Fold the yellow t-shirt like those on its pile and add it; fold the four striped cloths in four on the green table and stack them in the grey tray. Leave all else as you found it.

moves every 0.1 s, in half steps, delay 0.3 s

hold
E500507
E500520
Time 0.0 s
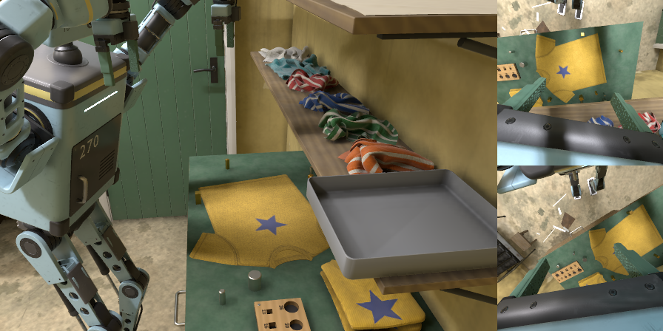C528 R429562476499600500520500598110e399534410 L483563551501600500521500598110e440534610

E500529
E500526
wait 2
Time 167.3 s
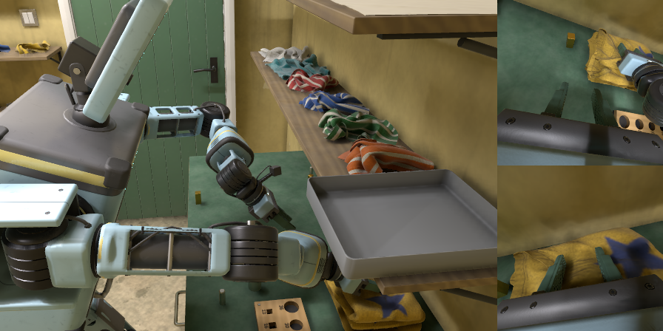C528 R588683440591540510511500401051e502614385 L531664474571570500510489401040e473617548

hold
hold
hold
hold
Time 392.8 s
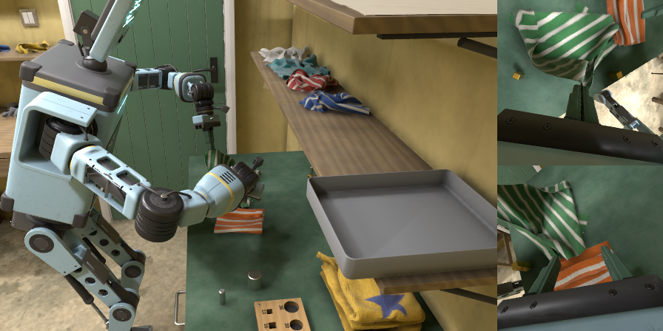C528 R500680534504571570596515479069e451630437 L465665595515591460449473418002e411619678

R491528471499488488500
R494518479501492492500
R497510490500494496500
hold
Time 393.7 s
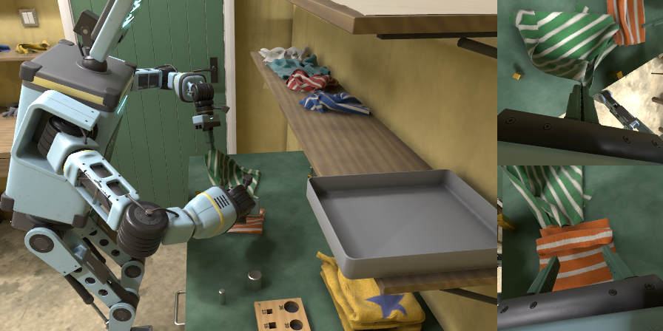C528 R496690522502571571600500497072e443634429 L465665595515591460449473418002e411619678

R498514502500504500500
R498516502
R498516502500502500500
R500512502500502500500
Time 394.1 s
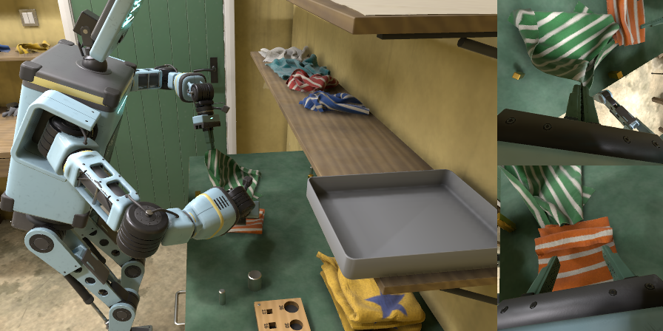C528 R496691522503571571600500496072e442635429 L465665595515591460449473418002e411619678

R500508500500502500500
hold
R498502500
hold
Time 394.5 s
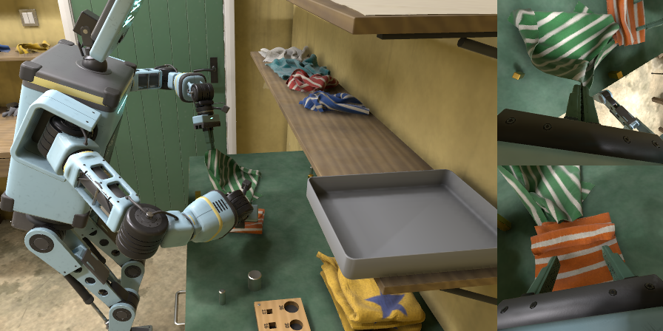C528 R496695522504571571600500494072e442636430 L465665595515591460449473418002e411619678

hold
R502500504
R501500508
R501500514
R502500518
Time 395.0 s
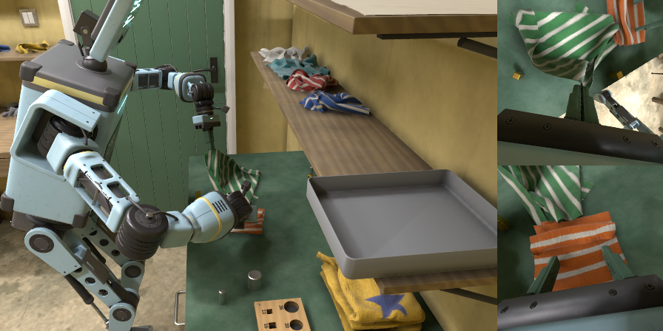C528 R496695522505571570600500493072e442636430 L465665595515591460449473418002e411619678

R503500524
R503500528
R503498530
R503498530
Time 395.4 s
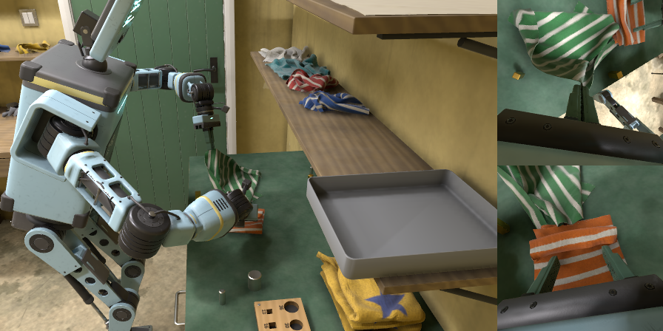C528 R496695525505571570600500493072e443637431 L465665595515591460449473418002e411619678

R503498528e514496518
R501496528
R501494528
R501494530
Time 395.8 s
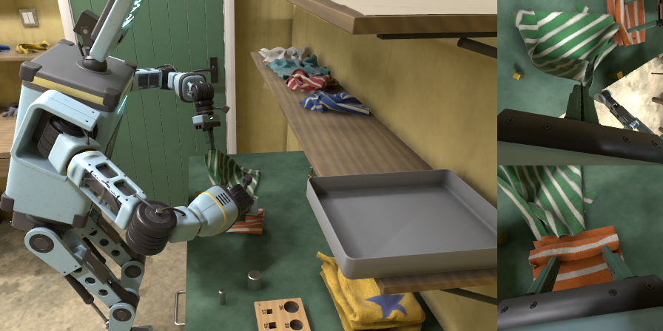C528 R497695532505571570600500493072e446638436 L465665595515591460449473418002e411619678

R503492530
R503494528
R501496524
R502496518
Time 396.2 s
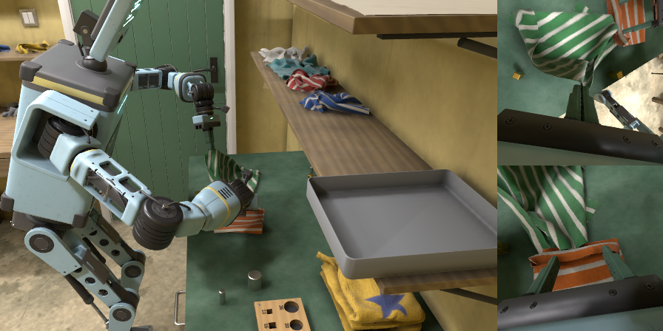C528 R497694538505571570600500493072e449637440 L465665595515591460449473418002e411619678

R503496514
R501498510
hold
R500500502
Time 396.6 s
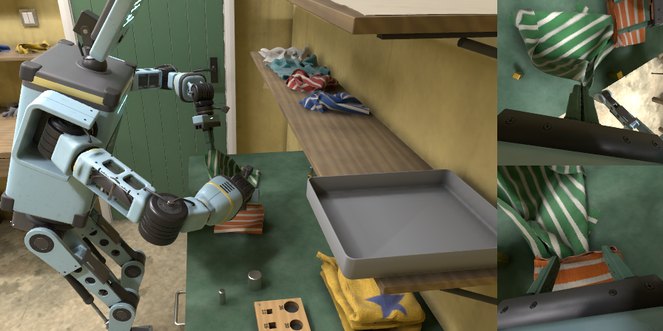C528 R497693544505571570600500493072e451637444 L465665595515591460449473418002e411619678

hold
hold
R500488504502500500495
R499478506502500500490
R501466512500502500490
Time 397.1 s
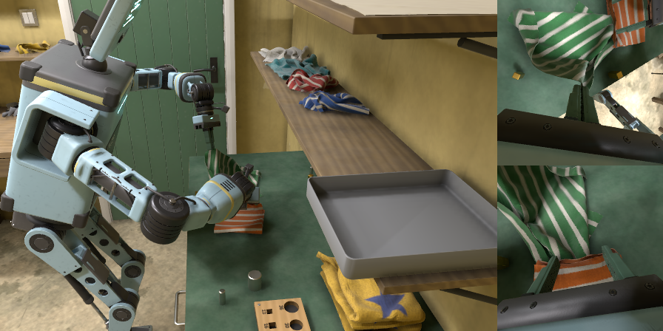C528 R498693545505571570600500493072e452637445 L465665595515591460449473418002e411619678

R502460522498502500490
R506462543498504502500
R510468559496508502495
R515474568494510501500
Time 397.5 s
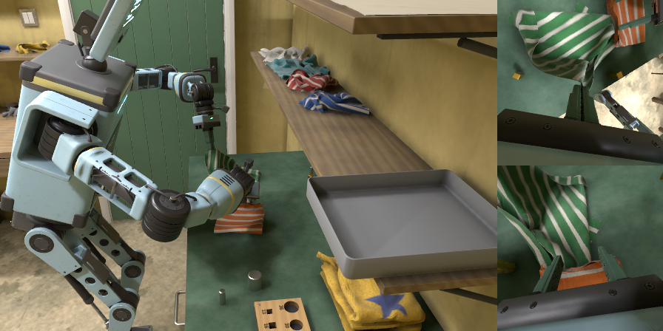C528 R498687547505571571600500492053e452636445 L465665595515591460449473418002e411619678

R517480570494510501495e531478566
R519486570494508499500
R519488570496508500494
R519492572496508502500
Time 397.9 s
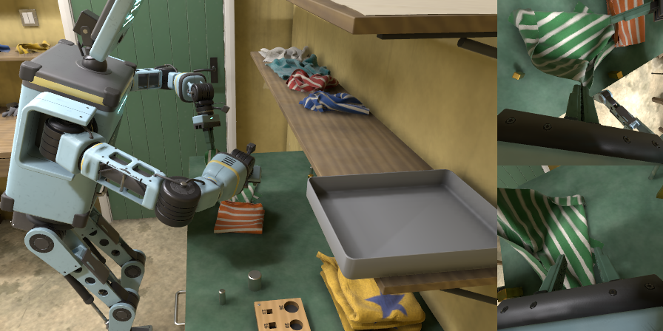C528 R500681560508573568599501487042e458632454 L465665595515591460449473418002e411619678

R519496572494508499497
R519502572492510499500
R517506568492510501500
R514510560494508501500
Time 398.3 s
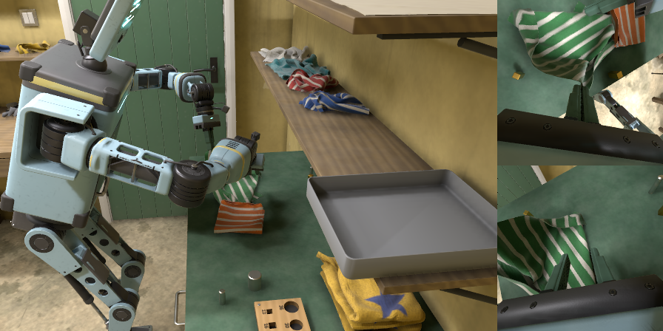C528 R504678576512576564598501481033e463629470 L465665595515591460449473418002e411619678

R513512550494506501497
R510510535496504500500
R507506525498504500500
R505504513498502500500 L500500500
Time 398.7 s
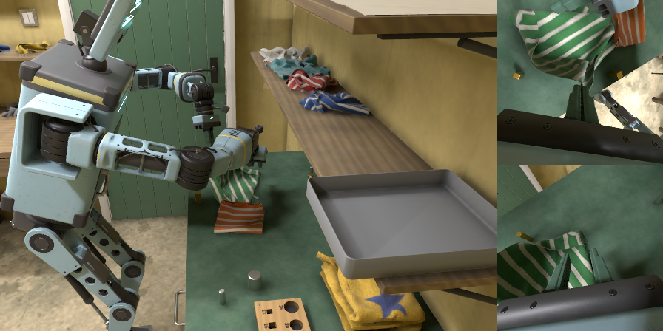C528 R508680590515579559597501474030e464627488 L465665595515591460449473418002e411619678

hold
hold
hold
L498500498
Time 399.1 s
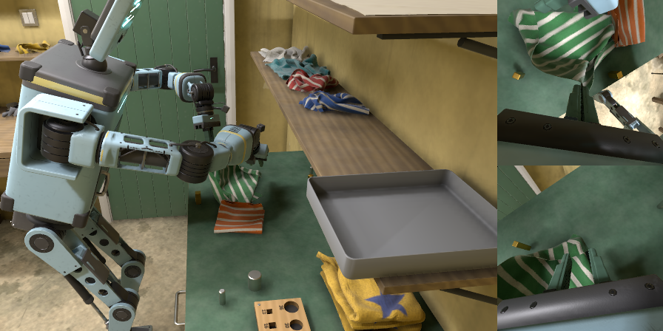C528 R509681595516581557596501473030e463627497 L465665595515591460449473418002e411619678

L495500493 B502503500
L491500489 B505505500
L489502487 B508507500
L488502483 B509508500
L486500480 B509509500
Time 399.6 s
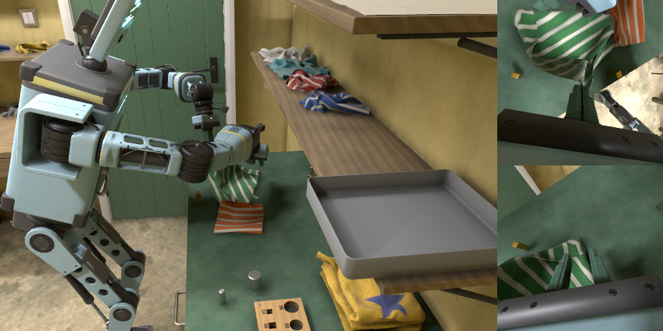C528 R509681595516581557596500473030e463627497 L465665594515591461449473418002e411619679

L484498482 B508509500
L486500484 B507507500
L491500489 B505505500
B503502500
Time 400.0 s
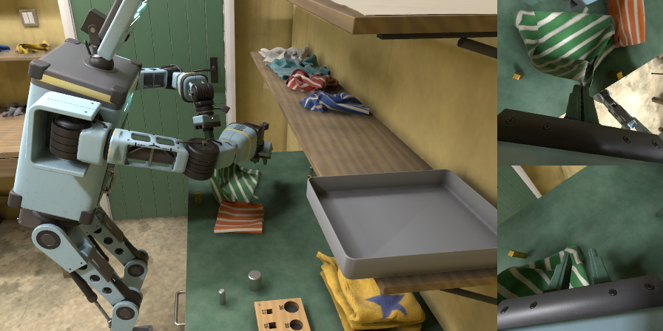C528 R513681599516581557596500473030e467627501 L466665595515591460449473418002e416619681

hold
L498500498
hold
hold
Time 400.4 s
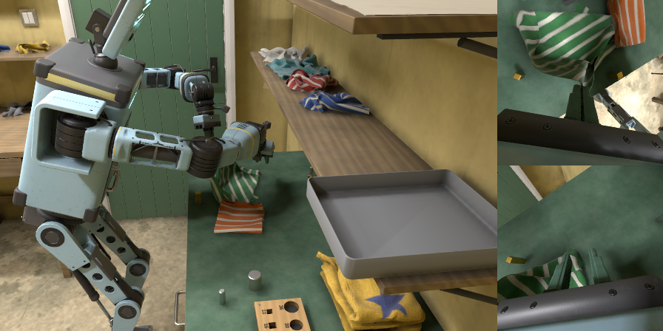C528 R515681602516581557596500473030e469627503 L466665595515591460449473418002e419620683

hold
hold
R498504500500496500500
R498510500502492502500
R496518500502486502500
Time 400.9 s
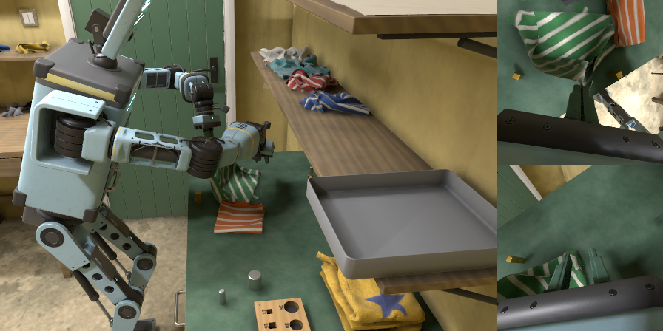C528 R515681601516581557596500473030e469627503 L465665594515591460449473418002e419620683

R496522498502482502497
R496528498504478504500
R496532500504474504500
R496534502504478504500
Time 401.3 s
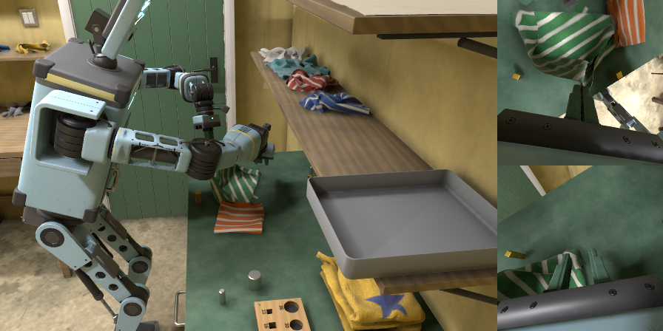C528 R514684601510580559598502481029e468629504 L465665595515591460449473418002e419620683

R498532502506484505500
R500530500504488504500
R500524502504492502500
R500516502502496502500
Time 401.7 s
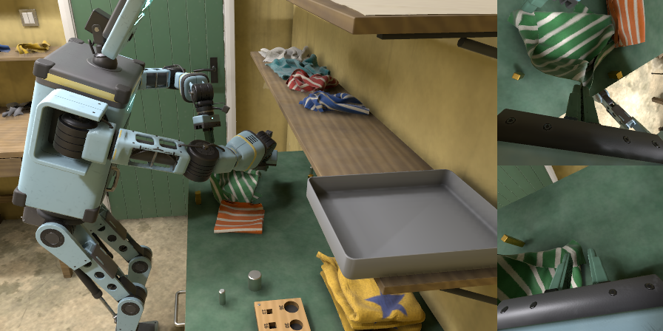C528 R513691601497578562600506497027e465633509 L466665595515591460449473418002e419620683

R500512500500498502500
hold
R502504500
hold
